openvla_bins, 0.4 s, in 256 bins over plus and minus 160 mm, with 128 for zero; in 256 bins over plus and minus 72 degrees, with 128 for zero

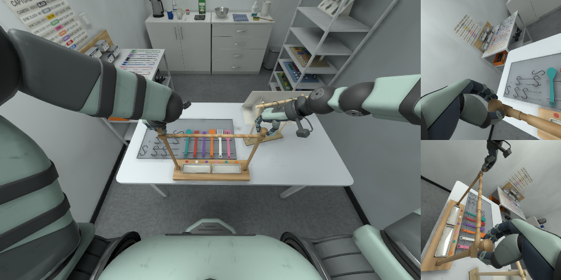R 200 -35 526, -2 59 80, -81 -48 33, 21, tips 13 22 105, 20 54 105, 4 56 105, -8 36 47. L -189 -37 532, 1 56 83, 82 47 -33, 21, tips 12 -22 104, 20 -55 105, 5 -57 105, -8 -36 47. Base. Head 0 55. Camera 807, 0 -57 -82

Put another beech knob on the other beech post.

128 129 130 128 128 128 20 128 128 128 128 128 128 128 128 128 128 128 128 128 128 128 128 128 128 20 128 128 128 128 128 128 128 128 128 128 128 128 128 128 128 128 128
